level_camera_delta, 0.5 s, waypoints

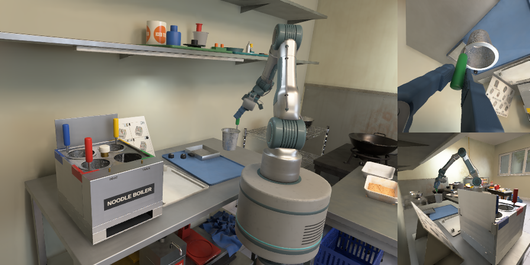R 246 314 1528, -51 83 22, -39 0 -92, 21. Base. Camera 602, 2 27 96, 100 -6 0

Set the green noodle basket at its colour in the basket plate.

R382442344500517501479 B500500500
